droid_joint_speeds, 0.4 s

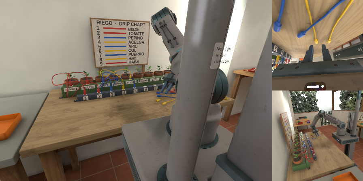R joints 3 53 -41 101 48 90 1, 451 -128 58, -25 66 -71, -93 -36 0, 25. Torso joints 507. Base. Camera -228 299 367, 88 -30 -36, -32 -95 1

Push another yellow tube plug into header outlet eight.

[-0.05, -0.06, 0.03, 0.42, 0.03, -0.28, -0.22, 0.78, 0.000, 0.000, 0.000, 0.000]
